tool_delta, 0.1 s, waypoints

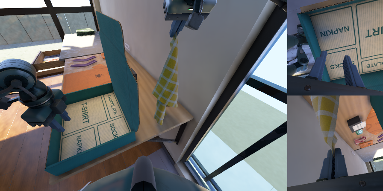R 102 83 413, -8 76 64, -99 0 -13, 2. L -293 341 233, 0 100 5, 0 -5 100, 34. Base. Head 0 41. Camera 1340, 0 66 75, 100 0 0

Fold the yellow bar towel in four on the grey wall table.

R482498467500494501501 L499500500499499500500 B500500500 E500504
